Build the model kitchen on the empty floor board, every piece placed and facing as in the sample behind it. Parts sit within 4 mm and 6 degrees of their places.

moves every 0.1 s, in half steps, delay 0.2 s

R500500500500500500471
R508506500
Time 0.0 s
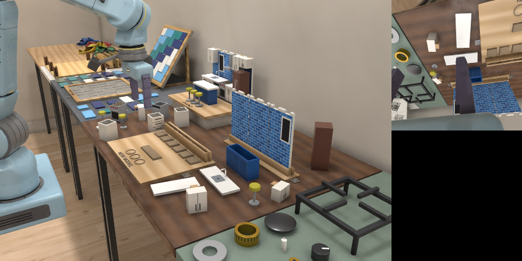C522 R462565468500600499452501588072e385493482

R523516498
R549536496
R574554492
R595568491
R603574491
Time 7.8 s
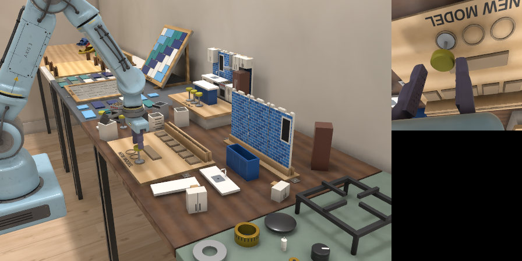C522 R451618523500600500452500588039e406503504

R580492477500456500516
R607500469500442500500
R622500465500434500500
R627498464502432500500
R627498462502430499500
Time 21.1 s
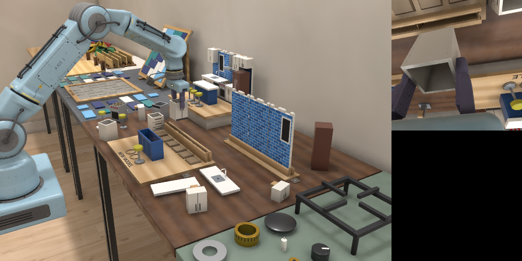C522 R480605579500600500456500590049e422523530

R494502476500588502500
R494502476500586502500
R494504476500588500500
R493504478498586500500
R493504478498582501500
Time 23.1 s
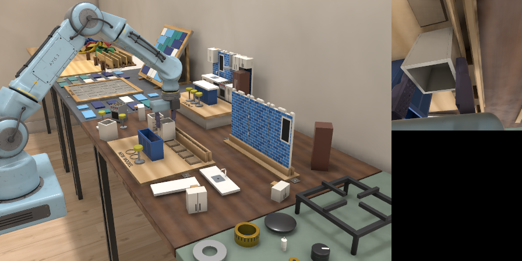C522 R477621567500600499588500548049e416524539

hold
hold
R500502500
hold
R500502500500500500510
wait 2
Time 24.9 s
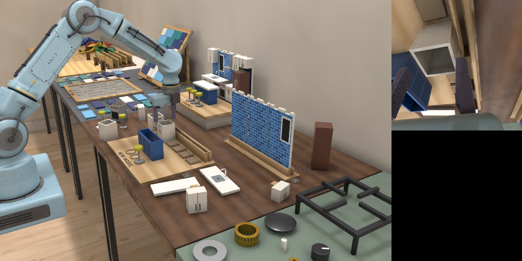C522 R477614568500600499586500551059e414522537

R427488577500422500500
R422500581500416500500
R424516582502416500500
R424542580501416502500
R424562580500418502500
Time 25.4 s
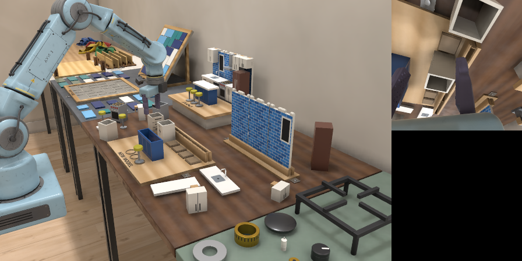C522 R460611586501600499540500592063e407519540

R427570577500422500500
R433564568502428500500
R448550551502444500500
R469532533500466500500
R484514515500484500500
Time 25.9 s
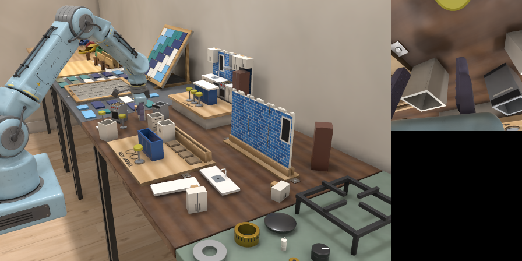C522 R441626607500600500466500594063e406527550

R495506505
hold
hold
R500498500
R500488498e505488495
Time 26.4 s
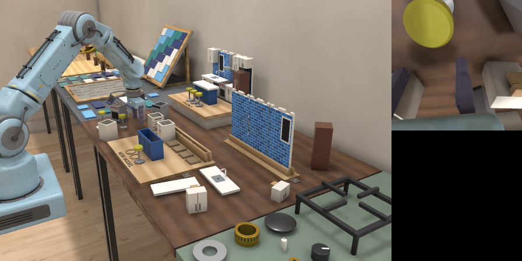C522 R436630611500600500451500587063e406531554

R500472500e505472495
R502458500e500460498
R500452500e498454500
R500452500e499454498
R500462500e500460500
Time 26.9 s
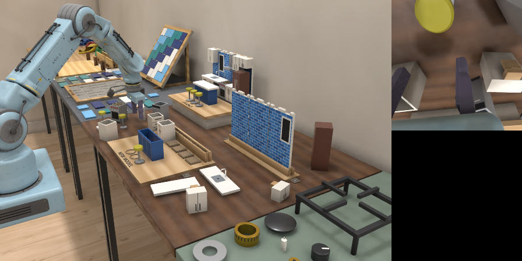C522 R436623611500600500452500587063e407525553

R500476500e501470502
hold
hold
hold
hold
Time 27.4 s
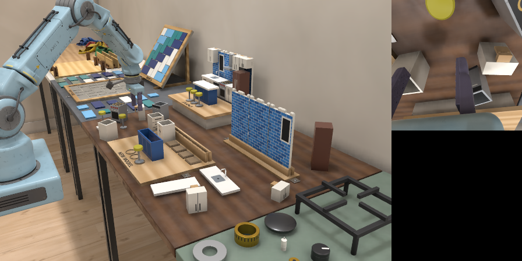C522 R436616611500600500452500587063e407516553

hold
B500497500
B500486500
B500470500
B500457500
B500452500
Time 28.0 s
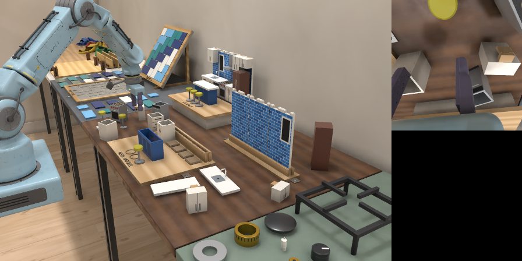C522 R438616608500600500451500587063e409517548

B500457500
B500467501
B500483500
hold
hold
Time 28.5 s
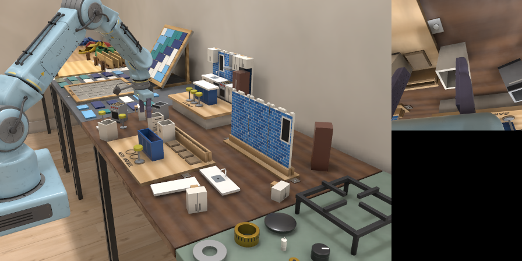C522 R448616589500600500452500587063e418517532

hold
hold
hold
R506498510
R511494521
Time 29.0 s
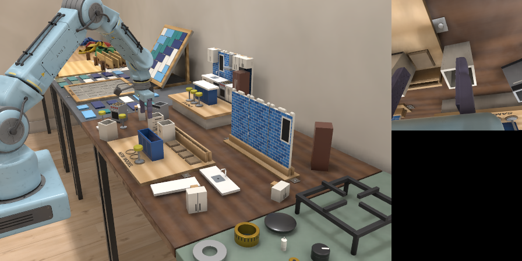C522 R448616589500600500452500587063e419517531

R518492534
R523492539
R517502529
R508512517
R502510507
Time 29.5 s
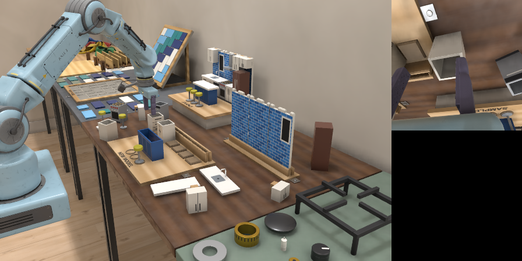C522 R452614595500600500452500588063e420521534

hold
hold
hold
R509502506
R517506513
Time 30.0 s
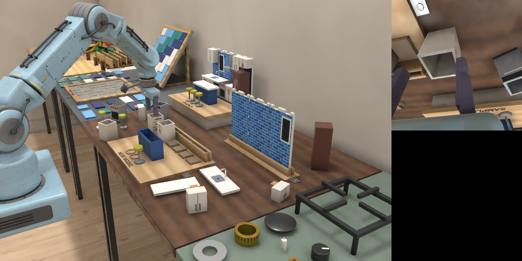C522 R453616597500600500452500588063e421524535

R516524510
R509540506
R503540503
R502530500
R500516498
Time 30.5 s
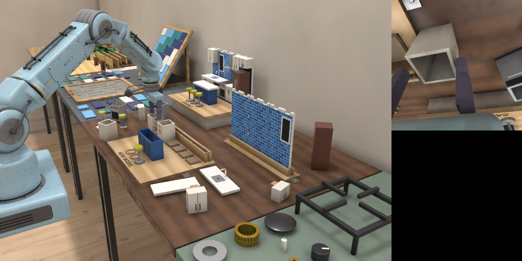C522 R456622600500600500452500587063e423529538

R501504496500500500482
R501500496
hold
hold
hold
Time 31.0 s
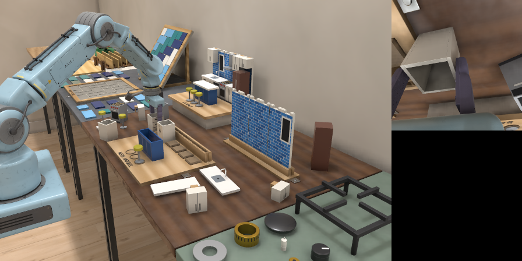C522 R456625599500600500452500587063e424531538

hold
hold
hold
R500496500500500500493
R500482500500500500504
R500462500500502500500
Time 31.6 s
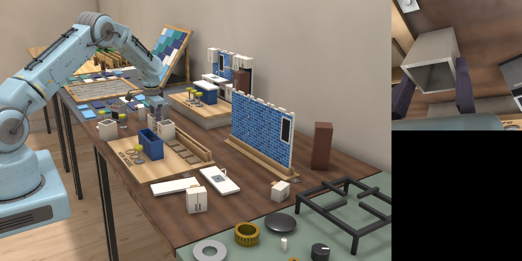C522 R456625599500600500452500587049e424531538

R501436496500510500500
R502424492500522500500
R504444484500544500500
R506476477500564500500
R507500471498576500500
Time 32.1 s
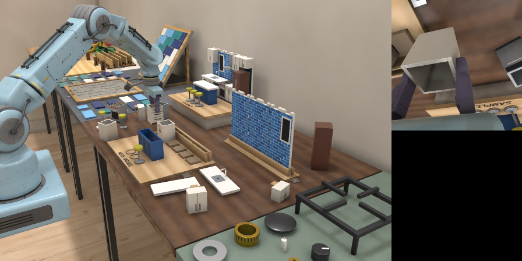C522 R457613598500600500459500591049e421524535

R506508467498584500500
R506512468500582500500
R508514469500584500500
R508512469500584500500
R508512469500582500500
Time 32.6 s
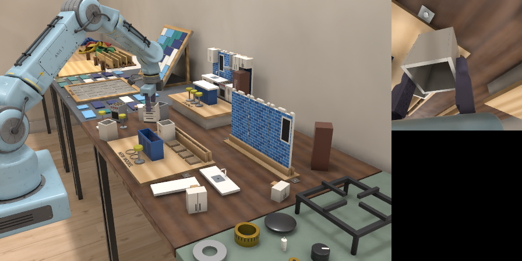C522 R458611591500600500528500596049e416519534

R510510469500574500500
R519510474498558500500
R539506475500538502500
R555506477500518502500
R548512483500506500500
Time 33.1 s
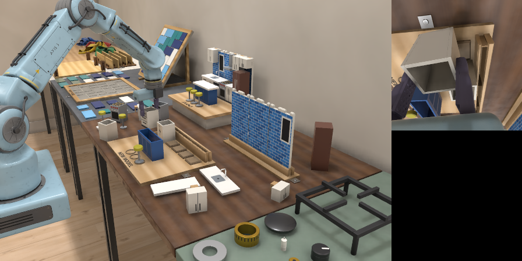C522 R461614582500600500583500555049e413518535

R527520492
R511516499
hold
hold
hold
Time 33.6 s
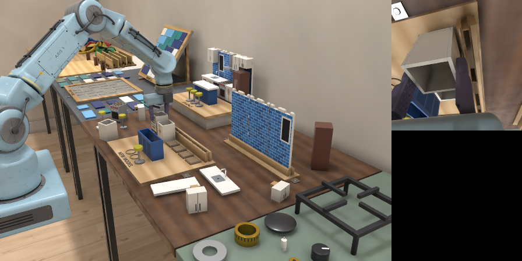C522 R471618579500600500588500548049e419522535

hold
R500508498502500500500
R501514496
R503516497
R500514500
R500512500
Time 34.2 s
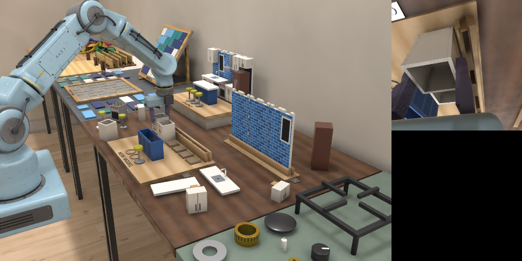C522 R471620578500600501588500548049e419522535

R500510500
hold
hold
R500502498500500498510
hold
R500502500500500500500
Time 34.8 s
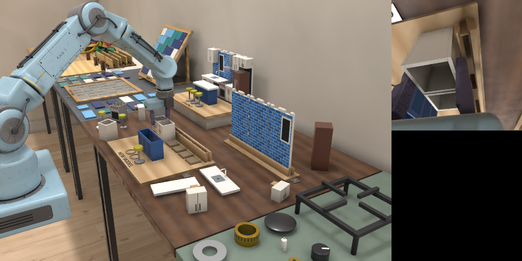C522 R471622578500600501588500548049e420524536

hold
hold
R502498500
R504494501
R504478501
